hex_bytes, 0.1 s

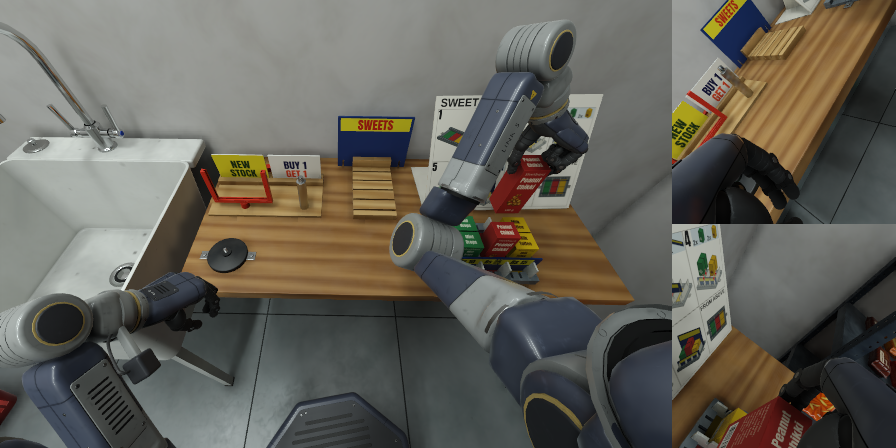R 375 357 421, 0 100 0, 100 0 -1, 45, tips 15 15 124, 24 75 125, 6 75 125, -10 43 56, -22 41 51. L -245 513 188, 0 100 0, -51 0 -86, 14, tips 15 -32 124, 24 -61 126, 7 -60 125, -10 -40 66, -22 -40 59. Base. Camera 614, 0 78 62, 100 0 0

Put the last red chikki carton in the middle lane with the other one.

7FF7F5806800800800AEC800800800800800800800800800800800800800800800800800800800800800DBC800800800800800800800800800800800800800800800800800800
